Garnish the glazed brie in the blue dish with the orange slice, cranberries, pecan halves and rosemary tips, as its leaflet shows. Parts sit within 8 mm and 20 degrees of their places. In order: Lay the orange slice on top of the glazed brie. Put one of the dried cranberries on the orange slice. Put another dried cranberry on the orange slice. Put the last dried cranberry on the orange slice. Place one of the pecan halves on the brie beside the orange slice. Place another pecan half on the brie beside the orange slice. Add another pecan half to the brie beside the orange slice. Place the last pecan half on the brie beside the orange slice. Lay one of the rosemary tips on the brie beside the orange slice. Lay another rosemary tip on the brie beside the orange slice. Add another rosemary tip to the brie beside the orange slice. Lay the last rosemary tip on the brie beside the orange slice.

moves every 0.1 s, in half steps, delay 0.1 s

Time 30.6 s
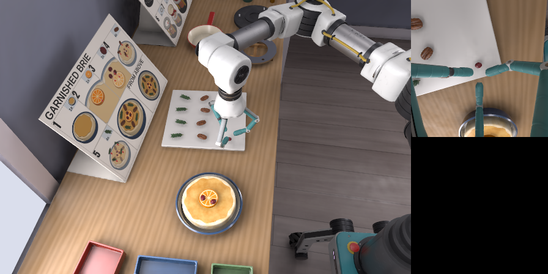C554 R507702392500600500559500419025t500481667i516510668m484509668e567641455

hold
hold
hold
R501510497500498500500
R499524498500496500500
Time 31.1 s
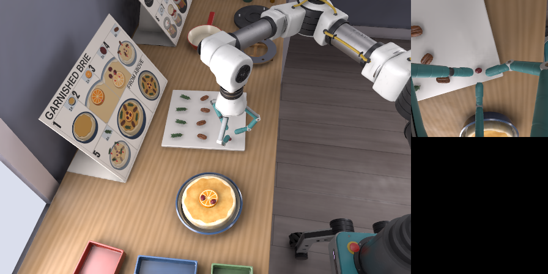C554 R508703393500600500558500419025t500481667i516510668m484509668e569642456

R500536500500494500500
R500538500
R502530499
R503522496
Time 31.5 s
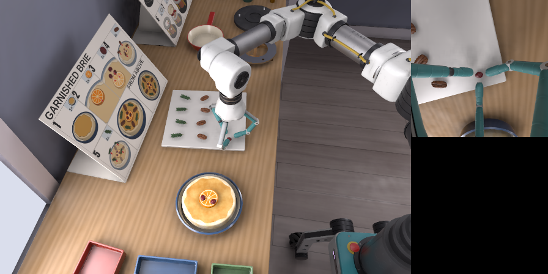C554 R507709393500600500560500420025t500481667i516510668m484509668e570644456

R502512499
Rt500503500i498498500m503499500
Rt500504500i496497500m504498500
Rt500504501i496497500m504497500
